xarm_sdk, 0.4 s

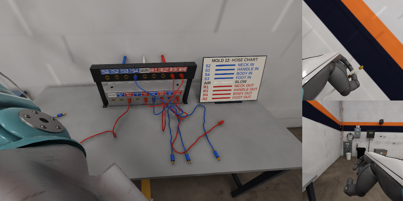R 395 -476 1065, 68 22 -70, 52 -81 25, 17, tips 17 24 106, 17 69 108, 6 43 74. L 71 763 1598, 99 -16 5, -16 -99 0, 3, tips 18 -34 106, 18 -60 108, 6 -45 62. Base. Head 42 42. Camera 106 55 1449, 55 50 -67, 67 -74 0
right.set_servo_cartesian([394.8, -476.1, 1064.7, 160.3, -41.7, 46.0])
right.set_gripper_position(150)
right.move_thumb(16.7, 24.4, 106.4)
right.move_index(16.9, 69.2, 108.0)
right.move_middle(6.4, 43.4, 74.4)
left.set_servo_cartesian([71.2, 762.8, 1597.8, -1.1, -86.9, 171.9])
left.set_gripper_position(30)
left.move_thumb(18.2, -33.8, 106.5)
left.move_index(18.2, -59.5, 107.7)
left.move_middle(6.1, -44.7, 62.3)
base.move(0.0, 0.0, 0.0)
head.move(42.1, 42.1)

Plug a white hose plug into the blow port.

right.set_servo_cartesian([394.5, -475.6, 1065.0, 160.3, -41.7, 46.0])
right.set_gripper_position(149)
right.move_thumb(16.2, 24.7, 106.6)
right.move_index(16.9, 69.7, 108.1)
right.move_middle(6.4, 43.4, 74.5)
left.set_servo_cartesian([69.2, 765.0, 1597.8, -0.8, -86.9, 171.7])
left.set_gripper_position(0)
left.move_thumb(19.5, -56.3, 90.6)
left.move_index(23.4, -37.9, 91.9)
left.move_middle(6.1, -44.7, 62.4)
base.move(0.9, -1.3, 0.0)
